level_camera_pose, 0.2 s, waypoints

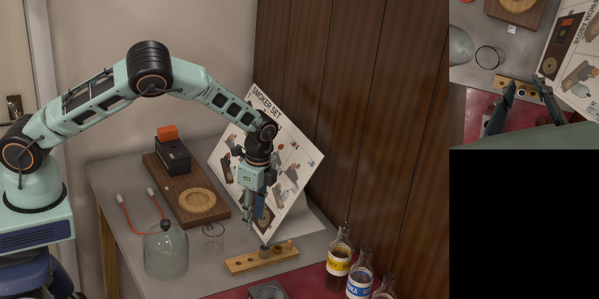R 116 1153 1383, 0 100 -1, 57 1 82, 45. Base. Camera 1261, 2 56 83, 100 -3 0
R529788596500600499557501582045 B500500500

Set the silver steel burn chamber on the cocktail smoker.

R535792587500600499531501595045
